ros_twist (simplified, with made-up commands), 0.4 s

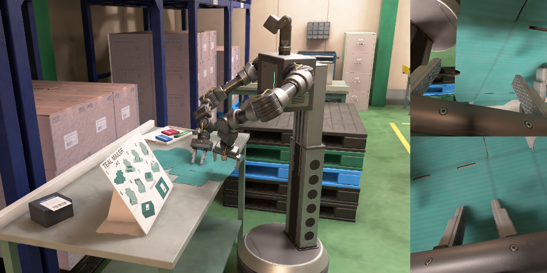R 544 73 869, 36 50 -78, 82 -58 0, 39. L 422 194 896, -11 -47 -87, 80 -56 20, 110. Base. Camera 914 1908 1589, -21 -93 -30, -97 22 -1

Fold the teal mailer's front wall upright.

right_twist: {linear: {x: 0.000, y: 0.000, z: 0.000}, angular: {x: 0.00, y: 0.00, z: 0.00}}
right_gripper: {position: 0.040}
left_twist: {linear: {x: 0.002, y: -0.002, z: -0.009}, angular: {x: -0.02, y: -0.02, z: 0.00}}
left_gripper: {position: 0.110}
cmd_vel: {linear: {x: 0.000, y: 0.000}, angular: {z: 0.000}}
